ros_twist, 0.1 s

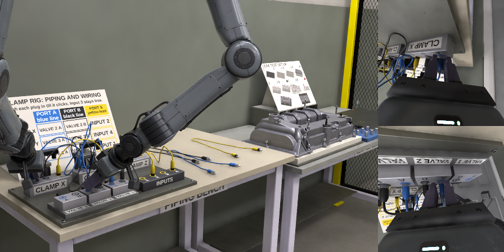R 223 -17 77, 68 26 -69, -34 94 1, 21. L 405 79 73, 59 -41 -70, 57 82 -1, 20. Base. Camera -844 641 537, 70 -68 -22, -70 -72 2

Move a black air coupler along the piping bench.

right_twist: {linear: {x: -0.006, y: 0.000, z: 0.010}, angular: {x: 0.00, y: 0.00, z: 0.00}}
right_gripper: {position: 0.027}
left_twist: {linear: {x: -0.004, y: 0.002, z: 0.014}, angular: {x: 0.00, y: 0.00, z: 0.00}}
left_gripper: {position: 0.027}
cmd_vel: {linear: {x: 0.000, y: 0.000}, angular: {z: 0.00}}
